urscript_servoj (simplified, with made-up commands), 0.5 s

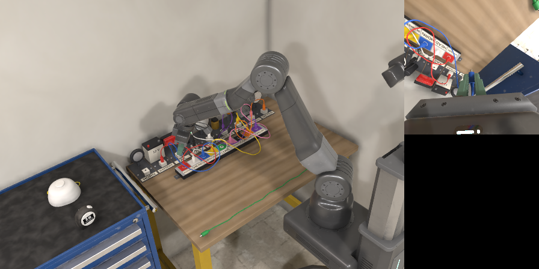R joints -34 37 78 3 49 -10, 577 287 207, 21 20 -96, -68 73 0, 13. Torso joints 465. Base. Camera -547 873 1205, 68 -42 -59, -58 -81 -9
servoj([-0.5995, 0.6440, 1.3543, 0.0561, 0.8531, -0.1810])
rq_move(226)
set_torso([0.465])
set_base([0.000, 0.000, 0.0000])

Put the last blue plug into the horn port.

servoj([-0.5479, 0.8352, 1.0930, 0.1241, 0.7241, -0.2507])
rq_move(255)
set_base([0.000, 0.000, 0.0001])
